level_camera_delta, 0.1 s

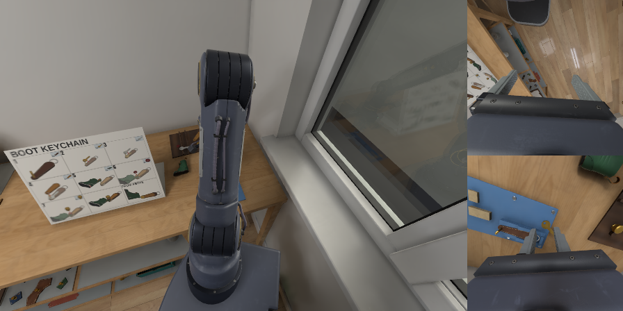R -80 638 488, 1 100 0, -66 0 75, 34. L -457 248 -193, 0 100 0, -22 0 -98, 110. Base. Head -77 51. Camera 700, 0 77 63, 100 0 0

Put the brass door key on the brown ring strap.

R497514501500511501500 L500500500 B500500500 E500500
